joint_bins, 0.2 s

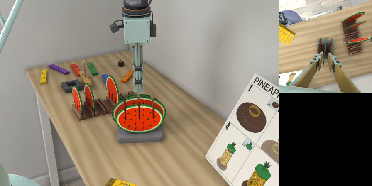R joints 48 43 106 0 30 -114, 539 -564 198, 1 -1 -100, 91 -41 1, 23. Torso joints 244. Base. Camera -503 -76 737, 81 -38 -45, -44 -90 -2

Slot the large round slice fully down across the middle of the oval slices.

124 125 119 128 140 149 40 128 128 128 128
